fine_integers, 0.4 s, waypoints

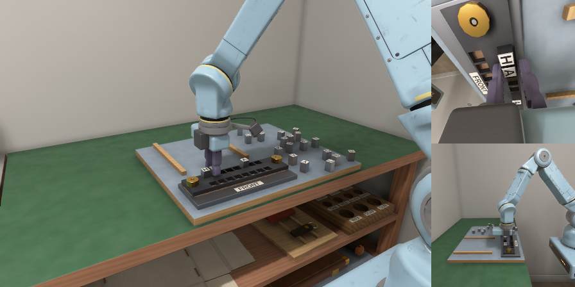R 490 92 60, 0 0 -100, 100 0 0, 21. Camera -37 391 363, 81 -46 -37, -50 -87 0
48996,9215,6036,22242,22144,10,2100

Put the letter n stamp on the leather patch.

49054,8851,7570,22454,21997,41,2100
